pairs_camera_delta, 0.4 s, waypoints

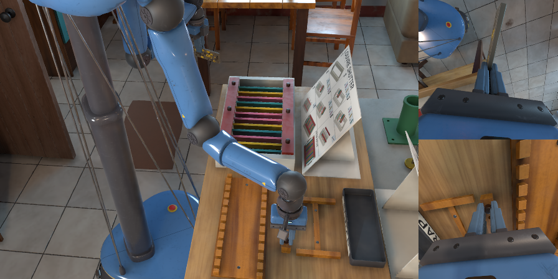R 221 283 1278, 6 75 66, -99 -5 14, 14. L -39 -389 1911, 10 71 69, 58 -61 54, 7. Base. Camera 1118, -6 -75 -66

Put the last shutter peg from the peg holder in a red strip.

R: position x=-2 y=-28 z=-22 grip=-14 | L: position x=+0 y=+0 z=+0 grip=-7 | base forward=+0 left=+0 turn_left=+0.0
